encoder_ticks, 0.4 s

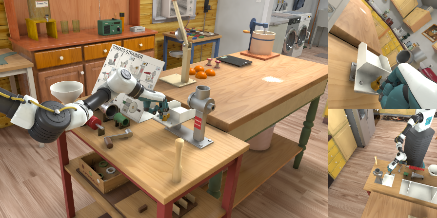R joints 16 52 71 2 -68 57, 421 -731 98, -2 -30 -95, 40 -88 26, 0, tips 21 44 80, 17 49 125, 6 43 75, -10 40 66, -22 39 60. Torso joints 378. Base. Camera -590 -836 620, 90 8 -43, 11 -99 4
2229,2641,2858,2072,1278,2702,0,21,44,80,17,49,125,6,43,75,-10,40,66,-22,39,60,378,0,0,2048

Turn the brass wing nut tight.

2188,2698,2959,2129,1207,2726,0,21,44,80,18,45,124,6,43,75,-10,40,66,-22,39,59,378,0,0,2048
